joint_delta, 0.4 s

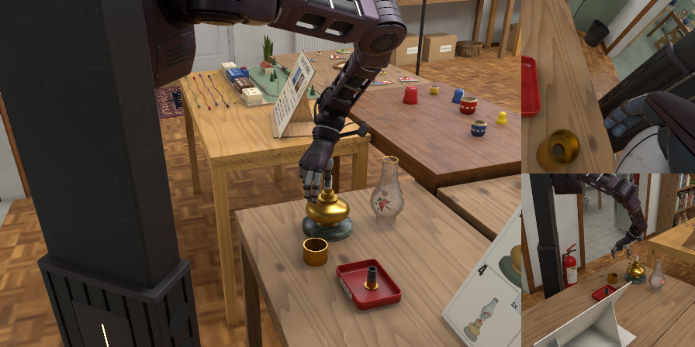R joints 74 45 -128 87 -69 65 38, 313 -251 163, 0 1 -100, -99 13 0, 68, tips 12 -1 104, 20 79 105, 6 79 105, -9 34 55, -18 33 50. Torso joints 858. Base. Camera -606 -554 684, 80 40 -44, 42 -90 -5

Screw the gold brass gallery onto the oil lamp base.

R390426479512241514410501t500500501i500500500m500500500r500500500l500500500
